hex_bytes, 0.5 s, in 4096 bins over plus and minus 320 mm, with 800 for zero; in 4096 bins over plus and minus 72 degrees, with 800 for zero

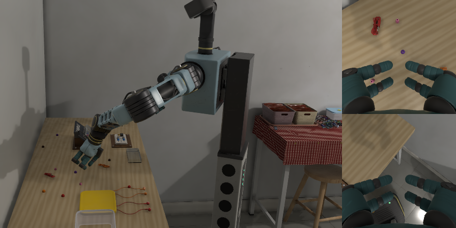R -75 682 2271, -32 91 28, 66 0 75, 21, tips 19 -19 109, 19 18 109, -19 18 109, -19 -18 109. L -323 722 1602, -39 91 16, 38 0 92, 20, tips 19 18 109, 19 -18 109, -19 -19 110, -19 19 109. Base. Camera 765, 2 29 96, 100 -6 0

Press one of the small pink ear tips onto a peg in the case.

7FF7FE7FF800800800CFD8008008008008008008008008008008008007A16D382E81F7F47C4D19800800800800800800800800800800800800800800800
